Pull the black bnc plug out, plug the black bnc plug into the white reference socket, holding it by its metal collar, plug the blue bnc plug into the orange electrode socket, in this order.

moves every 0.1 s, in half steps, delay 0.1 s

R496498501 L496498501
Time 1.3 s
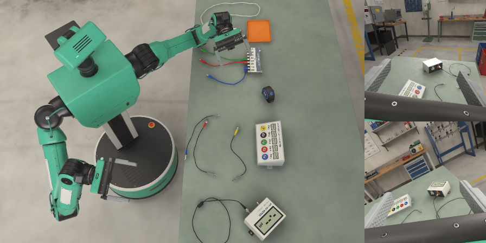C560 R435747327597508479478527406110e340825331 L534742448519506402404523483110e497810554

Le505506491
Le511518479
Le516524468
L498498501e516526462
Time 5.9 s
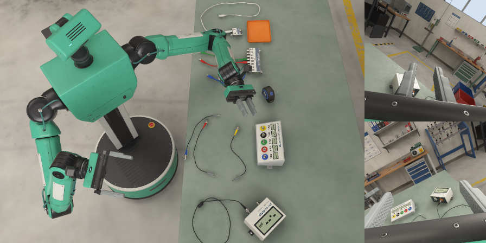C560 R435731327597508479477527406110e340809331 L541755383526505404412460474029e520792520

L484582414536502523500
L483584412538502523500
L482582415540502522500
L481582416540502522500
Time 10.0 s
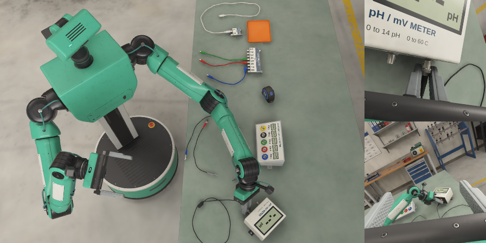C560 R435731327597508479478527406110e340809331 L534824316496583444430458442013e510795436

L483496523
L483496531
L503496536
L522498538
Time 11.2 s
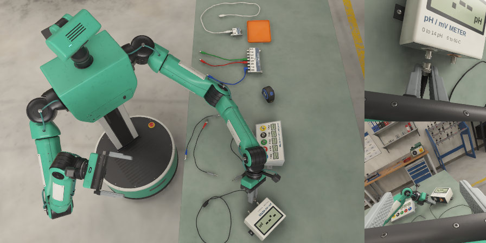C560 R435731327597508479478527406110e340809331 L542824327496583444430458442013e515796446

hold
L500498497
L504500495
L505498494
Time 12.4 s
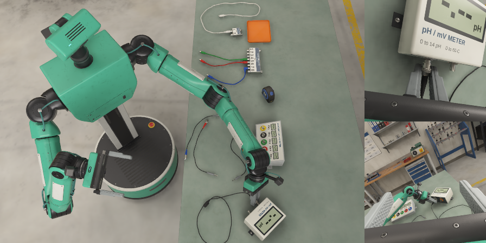C560 R435731327597508479478527406110e340809331 L544824324495583445430458442014e513793441

L503496498
hold
L503496498500500497500
L504498499511500484500
L506498501522500470500
L507498502529500460500
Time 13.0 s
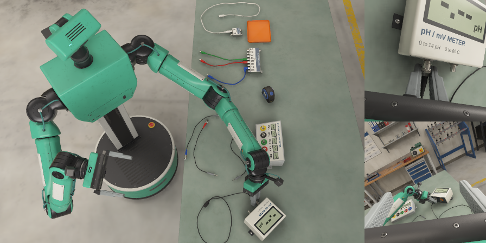C560 R435731327597508479478527406110e340809331 L544824325502587450427467440013e513791439

L507498502534500456500
L505496504536500455500
L505496504536502455500
L505496504537502453500
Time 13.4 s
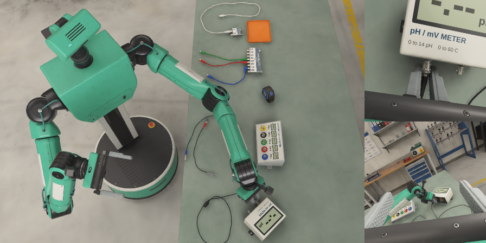C560 R435731327597508479478527406110e340809331 L545825326531591474423508436013e511784430

L505494504537502453500
L505494504537502453500e462470444
L504492505536502455500e462460441
L504492505534502459500e458460446
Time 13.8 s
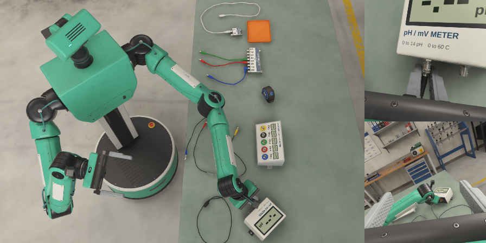C560 R434731327597508479478527406110e340809331 L547824327561579498433550445013e504777419

L501492504529502465500e459468453
L498492507516500478500e475480471
L493494511505500491500e494490492
Le499496498
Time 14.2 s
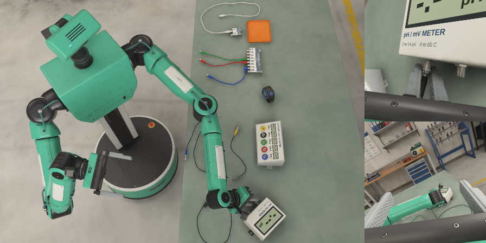C560 R435732327597508479478527406110e340809331 L547824327577564510446572456013e500772414

hold
hold
hold
L498496504500500500500
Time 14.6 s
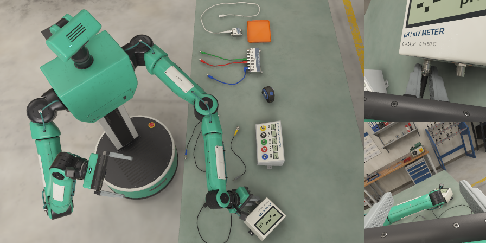C560 R435732327597508479477527406110e339809331 L547824327577563510446572456013e500771414

hold
hold
hold
L500498503
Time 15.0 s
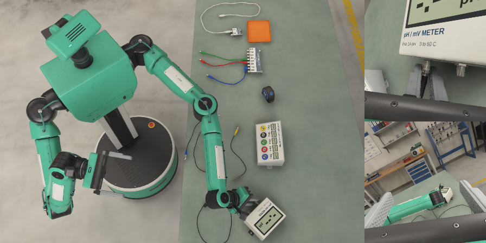C560 R434731327597508479478527406110e339809331 L547824327577564509446572456013e499771414

hold
hold
hold
L500498503500500500515
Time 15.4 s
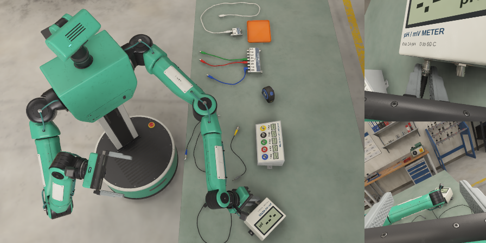C560 R434731327597508479478527406110e340809331 L547824327577564510446572456013e499771414

hold
hold
hold
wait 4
L499496506
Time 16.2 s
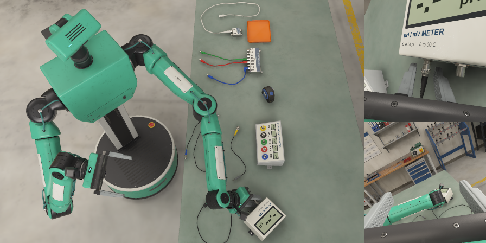C560 R435731327597508479478527406110e340809331 L547824327577564510446572456028e499771414

L498496507
hold
hold
L495496504
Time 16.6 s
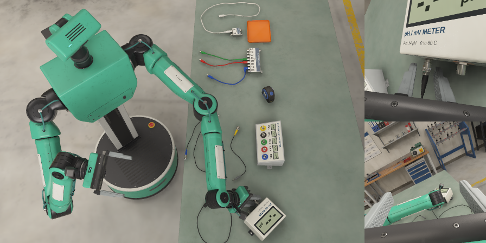C560 R434731327597508479478527406110e340809331 L547824327577564510446572456028e500771414

L472478504
L449456506496500505500
L442440520486500518500
L445438537476502531500
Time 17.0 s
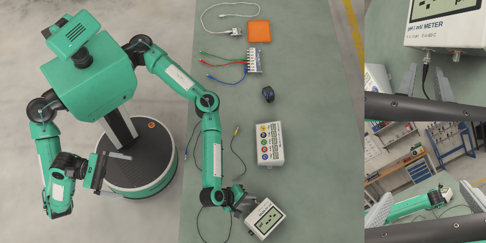C560 R434732327597508479478527406110e340809331 L538816329573568507442567453028e505767418

L440452556477508536500
L431470568484518535500
L425490573490526530500
L423500574497528525500
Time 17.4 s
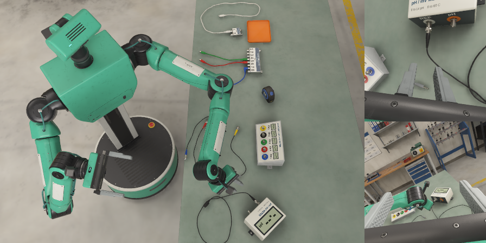C560 R435731327597508479478527406110e339809331 L524809342554583489423544455028e520766438

L420506577500530526500
L420506577498530524500
L421506578498530524500
L420506580498532524500
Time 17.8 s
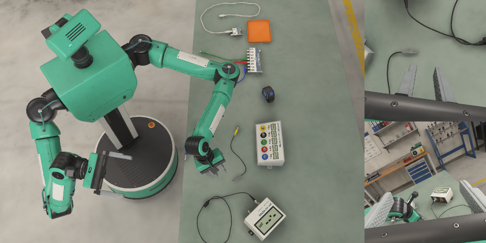C560 R435731327597508479478527406110e340809331 L509811356538590479410531471028e525769451

L421504578498532524500
L419504578498532527500
L417506579498532527500
L418506581498532524500
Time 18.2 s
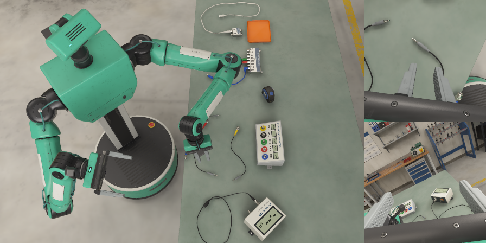C560 R435731327597508479478527406110e340809331 L490812375513595470401512496028e530773471

L421508578498530524500
L425514570499528521500e504508558
L447532546499520516500
L472548522500510510500
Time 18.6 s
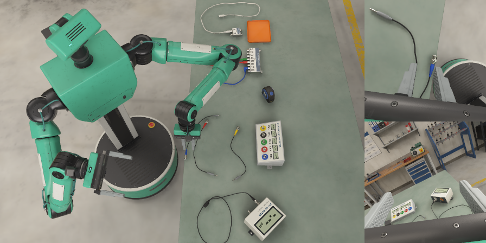C560 R435731327597508479478527406110e340809331 L476816389494595468401498515028e531775483

L488536507501504504500
L494514502
hold
L498498501
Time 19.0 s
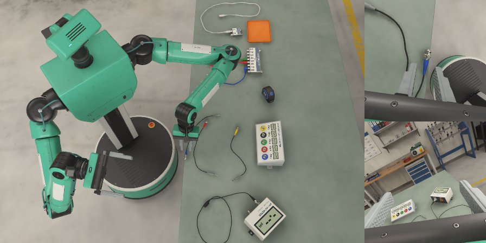C560 R435731327597508479478527406110e340809331 L475821390491595469401496516028e531777484

hold
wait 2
L499498498
hold
hold
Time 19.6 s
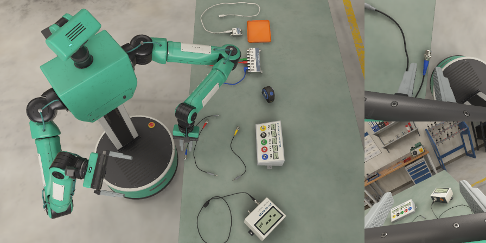C560 R435731327597508479478527406110e340809331 L475821389491595469401496516028e531777484

hold
L496516498
L492534496
L494534495
L496522495
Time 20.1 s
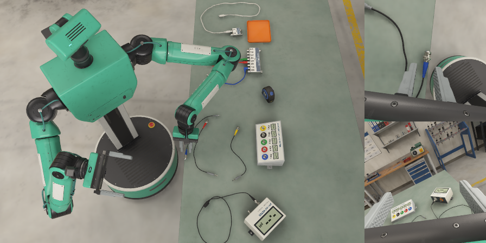C560 R435731327597508479478527406110e340809331 L474825389491595469401496517028e530780483

L496516495
L498512497
L497506500
hold
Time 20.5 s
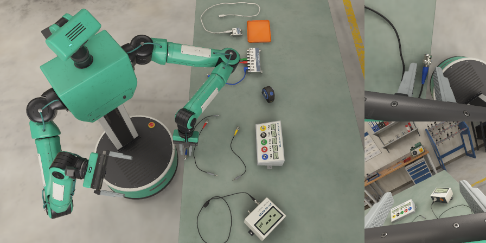C560 R435731327597508479478527406110e340809331 L474829388491595469401496516028e530782483

hold
L498498501499500498472
hold
L498498501500500500500
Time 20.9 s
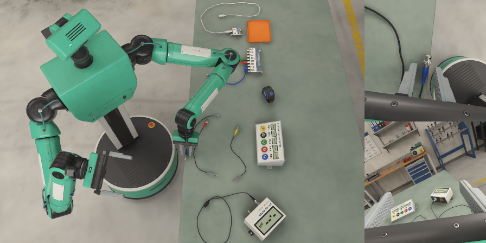C560 R435731327597508479478527406110e340809331 L474829388492594468401497516010e530782483

hold
hold
hold
L506460495
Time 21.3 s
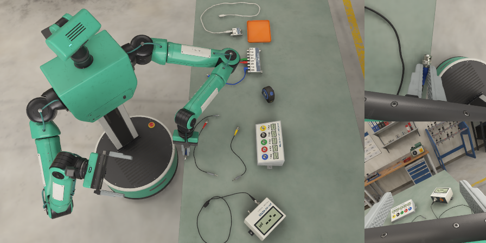C560 R435731327597508479478527406110e340809331 L474829388491594468401497516009e530782483

L513422487
L516406485e508456481
L517408482500498500500e506454475
L521408471500494497500
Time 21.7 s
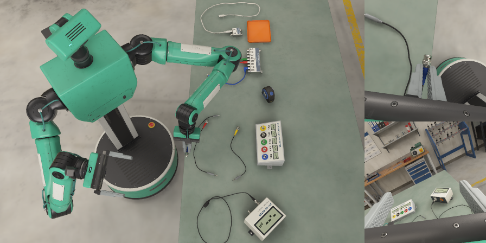C560 R435731327597508479478527406110e340809331 L477814385492594468401497516009e531776480

L522412460499488493500
L524420443500482487500
L528430428502474483500
L538452415501468479500
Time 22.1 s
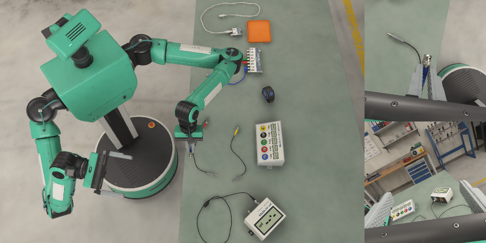C560 R435731327597508479477527406110e340809331 L483794372503595469400504503009e530765465

L552476410500464477500
L562506417500464477500
L570530423500466477500
L574548433498468478500
